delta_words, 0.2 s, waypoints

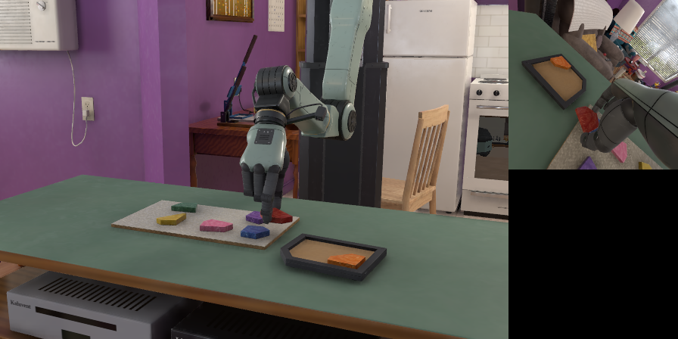R 34 329 1106, 2 100 5, -27 5 -96, 32, tips 20 21 148, 19 91 149, 8 54 76, -13 51 67. Base. Camera 389, 0 22 98, 100 0 0

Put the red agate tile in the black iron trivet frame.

R right 30 down 1 near 23 cw 13 close 15t500510499i501491499m500500500r500500500 B500500500
